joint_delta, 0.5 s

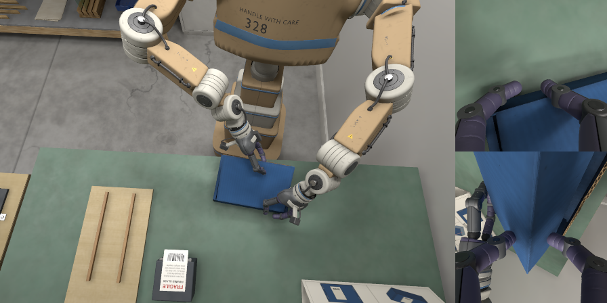R joints 99 13 -108 91 -33 -9 -23, 496 40 136, 38 58 -72, -88 -2 -48, 35, tips 0 -25 146, 0 26 147. L joints 93 4 -124 43 -31 19 -128, 639 101 66, 42 -35 -84, -18 -94 31, 21, tips 0 19 146, 0 -18 147. Torso joints 527. Base. Camera 680 -45 824, -29 -5 -96, -19 98 1

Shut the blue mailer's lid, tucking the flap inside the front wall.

R456496488491515489487486t500501499i500492499 L498500500499501500499501t500501500i500500500 T501 B500500500
